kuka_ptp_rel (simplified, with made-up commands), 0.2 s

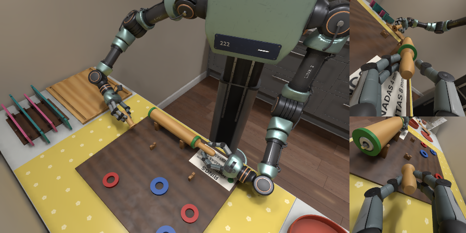R joints -28 62 75 142 -70 -65, 352 -428 88, 36 82 -44, 84 -8 53, 18, tips 0 -18 145, 12 18 146, -12 16 146. L joints 10 -5 60 80 -105 21, 365 -27 72, -31 -95 0, -70 23 68, 31, tips 0 24 145, 12 -23 146, -12 -24 146. Torso joints 823. Base. Camera 860 47 767, -64 -29 -72, -40 91 -1

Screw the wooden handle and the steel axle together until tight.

R: PTP_REL {A1 2.34, A2 -4.58, A3 -10.08, A4 1.68, A5 -12.72, A6 -9.06}
R: GRIP(3.0)
R: SET_thumb({thumb_x 0.0, thumb_y 3.7, thumb_z -1.8})
R: SET_index({index_x 0.0, index_y -3.0, index_z -0.9})
R: SET_middle({middle_x 0.0, middle_y -3.0, middle_z -1.0})
L: PTP_REL {A1 0.24, A2 -0.03, A3 -0.15, A4 -0.24, A5 -0.09, A6 7.46}
L: GRIP(31.3)
